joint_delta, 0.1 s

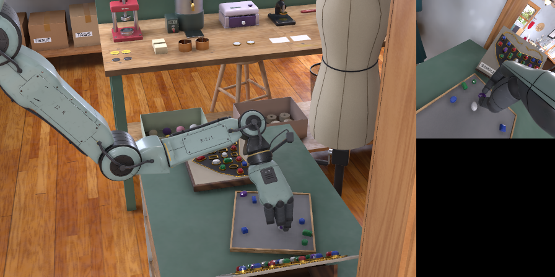R joints 4 28 71 -39 -94 93, 672 -177 52, 12 -4 -99, -16 -99 2, 2, tips 19 41 148, 21 71 150, 8 53 84, -13 49 75. Torso joints 766. Camera 53 -1232 993, 32 81 -49, 92 -39 -3

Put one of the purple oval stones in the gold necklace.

R440508486498456561498t500502499i500498499m500500500r500500500
